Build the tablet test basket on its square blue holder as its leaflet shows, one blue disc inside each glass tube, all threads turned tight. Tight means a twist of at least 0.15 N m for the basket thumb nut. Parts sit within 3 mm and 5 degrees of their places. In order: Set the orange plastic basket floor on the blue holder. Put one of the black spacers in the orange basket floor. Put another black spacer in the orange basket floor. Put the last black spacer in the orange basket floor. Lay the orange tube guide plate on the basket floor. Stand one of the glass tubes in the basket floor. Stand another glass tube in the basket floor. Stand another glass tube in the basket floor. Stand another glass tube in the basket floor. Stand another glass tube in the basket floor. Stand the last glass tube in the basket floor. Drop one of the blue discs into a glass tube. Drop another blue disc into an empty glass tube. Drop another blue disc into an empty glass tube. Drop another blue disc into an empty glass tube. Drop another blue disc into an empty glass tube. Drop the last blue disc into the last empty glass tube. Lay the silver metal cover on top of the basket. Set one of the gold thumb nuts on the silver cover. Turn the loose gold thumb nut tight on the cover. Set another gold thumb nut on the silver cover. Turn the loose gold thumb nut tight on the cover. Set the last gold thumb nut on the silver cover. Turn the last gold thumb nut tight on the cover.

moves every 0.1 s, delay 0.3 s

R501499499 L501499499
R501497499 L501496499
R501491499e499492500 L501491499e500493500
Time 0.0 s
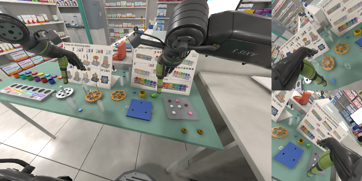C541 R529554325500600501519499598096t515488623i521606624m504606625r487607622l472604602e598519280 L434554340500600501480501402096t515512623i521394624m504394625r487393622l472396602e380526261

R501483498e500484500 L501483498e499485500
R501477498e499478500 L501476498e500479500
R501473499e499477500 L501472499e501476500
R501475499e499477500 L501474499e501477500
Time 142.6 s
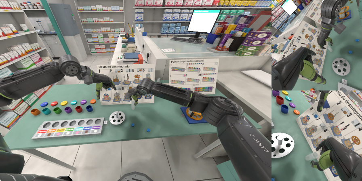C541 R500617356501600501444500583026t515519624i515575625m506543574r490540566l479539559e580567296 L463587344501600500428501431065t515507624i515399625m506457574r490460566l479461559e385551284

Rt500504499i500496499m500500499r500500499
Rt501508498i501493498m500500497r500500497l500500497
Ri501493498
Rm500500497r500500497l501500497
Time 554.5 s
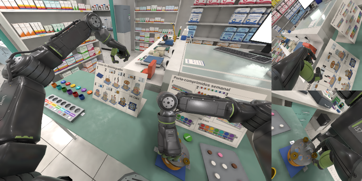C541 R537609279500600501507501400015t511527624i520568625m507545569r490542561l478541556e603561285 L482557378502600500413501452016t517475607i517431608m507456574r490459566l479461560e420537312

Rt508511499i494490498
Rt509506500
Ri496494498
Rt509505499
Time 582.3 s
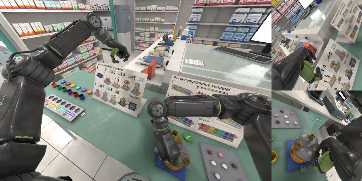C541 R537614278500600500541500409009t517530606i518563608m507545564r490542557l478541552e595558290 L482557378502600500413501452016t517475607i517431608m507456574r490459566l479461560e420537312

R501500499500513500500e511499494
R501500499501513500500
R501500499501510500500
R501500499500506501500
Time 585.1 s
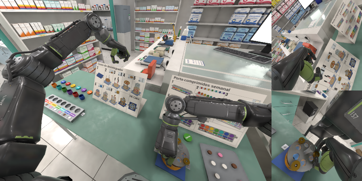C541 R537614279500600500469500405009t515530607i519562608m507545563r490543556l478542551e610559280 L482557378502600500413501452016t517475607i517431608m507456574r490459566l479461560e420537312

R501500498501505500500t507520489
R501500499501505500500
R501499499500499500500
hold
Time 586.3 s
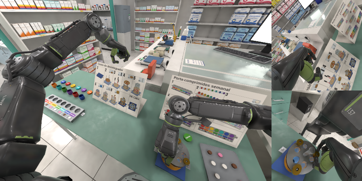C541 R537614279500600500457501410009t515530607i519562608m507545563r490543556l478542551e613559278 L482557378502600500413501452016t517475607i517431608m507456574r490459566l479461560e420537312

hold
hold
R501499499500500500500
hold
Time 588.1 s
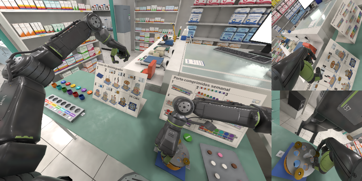C541 R537614279500600500446500416010t516529607i519563609m507545563r490543556l478542551e616560275 L482557378502600500413501452016t517475607i517431608m507456574r490459566l479461560e420537312

Rt502501499m500500506r500499503l501499505
R500497499i499500500m500500505r500501505l500499504
R501493498501501500500l501499504
R501484498501502500500r500501503
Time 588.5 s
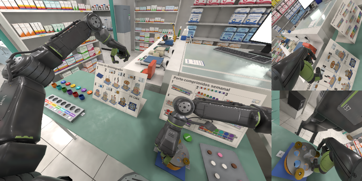C541 R537614279500600500446500416019t516523607i518570608m507543569r490540559l478540554e616560275 L482557378502600500413501452016t517475607i517431608m507456574r490459566l479461560e420537312

R500474499r500500502l500500502
R500465499l500500501
R500461499e500479500
R500469499r500499501
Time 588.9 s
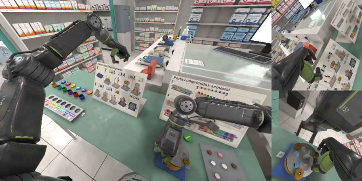C541 R537611279500600501445501417018t517524606i517570607m507543574r490541564l479539559e616558274 L482557378502600500413501452016t517475607i517431608m507456574r490459566l479461560e420537312

R500484499
hold
hold
hold
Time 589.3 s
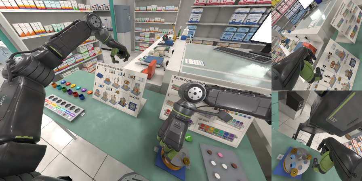C541 R537596279500600501444501417017t517524606i517570608m507543574r490541565l479539559e617550274 L482557378502600500413501452016t517475607i517431608m507456574r490459566l479461560e420537312

hold
hold
R499500499
hold
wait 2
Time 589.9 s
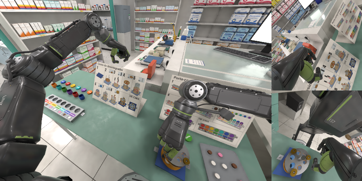C541 R537595279500600501444501417017t517524606i517570608m507543574r490540566l479539559e616550274 L482557378502600500413501452016t517475607i517431608m507456574r490459566l479461560e420537312

R504490498500502500500
R508480497500506500500
R514472496500510500500
R519469495500514500500t499494500i499506500
R522466495500516500500t498487508i498516512e521487469
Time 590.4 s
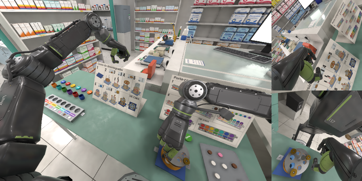C541 R537594279500600500444500417017t517524606i517570608m507543574r490540566l479539559e617549273 L482557378502600500413501452016t517475607i517431608m507456574r490459566l479461560e420537312

R523465495500517500500t498484514i498514514e519486467
R522466495500516500500e517489468
R520468495500515500500t498494507i500504504e513493472
R517472496500513500500e509493477
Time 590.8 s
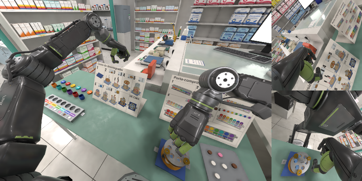C541 R545581277500600501429500430026t516519608i516577611m507543574r490540566l479539559e624544263 L482557378502600500413501452016t517475607i517431608m507456574r490459566l479461560e420537312

R514477497500511500500
R510483497500508499500t501499500
R506489498500505499500
R502495498
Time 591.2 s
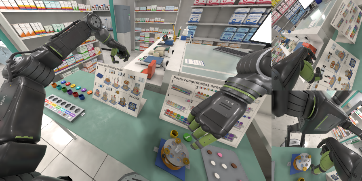C541 R553568276499600501415500447044t514507621i515588622m507543574r490540566l479539559e630541250 L482557379502600500413501452016t517475607i517431608m507456574r490459566l479461560e419537312

R500498499
hold
Rt499500500
hold
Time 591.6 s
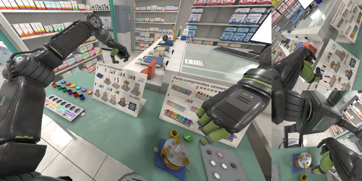C541 R557563275500600501411500455045t515506621i515588622m507543574r490540566l479539559e632540246 L482557379501600500413501452016t517475607i517431608m507456574r490459566l479461560e419537312

hold
Rt501500500
hold
hold
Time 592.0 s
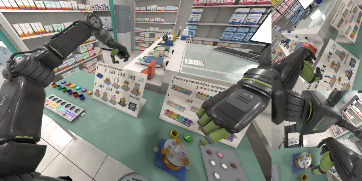C541 R557563275500600501411501455045t514506621i515588622m507543574r490540566l479539559e632540246 L482557379501600500413501452016t517475607i517431608m507456574r490459566l479461560e419537312

Rt499500500
hold
hold
hold
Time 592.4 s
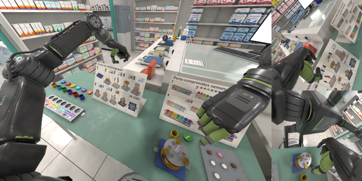C541 R557563275500600501411501455045t515506621i515588622m507543574r490540566l479539559e632540246 L482557379501600500413501452016t517475607i517431608m507456574r490459566l479461560e419537312

done
